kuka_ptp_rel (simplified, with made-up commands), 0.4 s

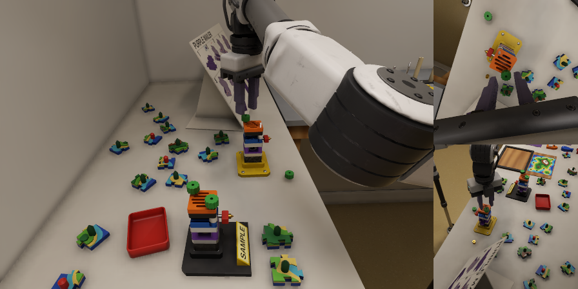R joints -8 105 74 90 75 105 147, 643 -329 152, 1 -1 -100, 80 60 0, 30. Torso joints 545. Base. Camera 740 219 386, -4 -86 -51, -100 8 -5

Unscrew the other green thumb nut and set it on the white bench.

PTP_REL {A1 -0.27, A2 -1.69, A3 1.38, A4 1.28, A5 1.26, A6 -1.40, A7 0.90}
